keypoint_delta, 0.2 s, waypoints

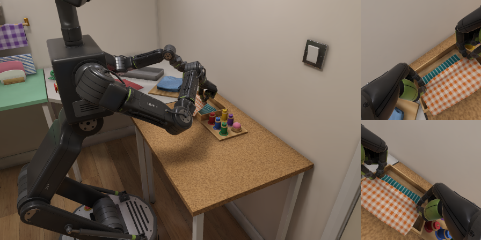R 111 636 1230, -11 99 11, 85 4 52, 0, tips 16 42 122, 16 54 124, 7 45 63, -10 43 56, -22 42 51. L 43 637 1375, 2 99 -16, -94 -4 -34, 0, tips 17 -40 123, 18 -53 124, 6 -45 63, -10 -43 56, -22 -42 51. Base. Camera 731, -1 52 85, 100 1 0

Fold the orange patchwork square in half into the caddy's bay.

R521509510499501500500501500t503521490i505477488m500500500r500500500l500500500 L522509509498501500498501500t501477490i503523488m500501501r500500500l501500501 B500500500
